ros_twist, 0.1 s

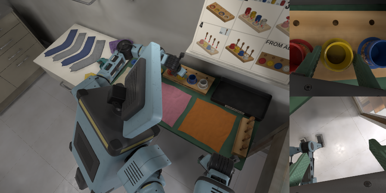R 299 -418 935, 0 0 -100, 0 -100 0, 110. L 618 118 856, 43 4 -90, 9 -100 -1, 59. Base. Camera 108 -400 1813, 19 48 -85, 80 -58 -15

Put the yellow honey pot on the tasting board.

right_twist: {linear: {x: 0.000, y: 0.000, z: 0.000}, angular: {x: 0.00, y: 0.00, z: 0.00}}
right_gripper: {position: 0.110}
left_twist: {linear: {x: 0.000, y: 0.000, z: 0.014}, angular: {x: 0.00, y: 0.00, z: 0.00}}
left_gripper: {position: 0.059}
cmd_vel: {linear: {x: 0.000, y: 0.000}, angular: {z: 0.00}}
